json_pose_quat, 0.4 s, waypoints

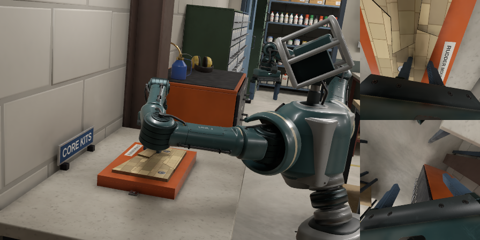R 416 -376 183, 0 0 -100, 47 88 0, 110. L 437 276 57, 2 1 -100, 94 35 2, 37. Base. Camera -512 1267 509, 63 -74 -24, -74 -66 10
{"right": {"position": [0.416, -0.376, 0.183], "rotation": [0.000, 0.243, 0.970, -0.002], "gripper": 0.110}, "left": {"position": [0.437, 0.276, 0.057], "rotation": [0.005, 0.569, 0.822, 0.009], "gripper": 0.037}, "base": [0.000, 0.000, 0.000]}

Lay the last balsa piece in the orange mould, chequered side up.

{"left": {"gripper": 0.052}}
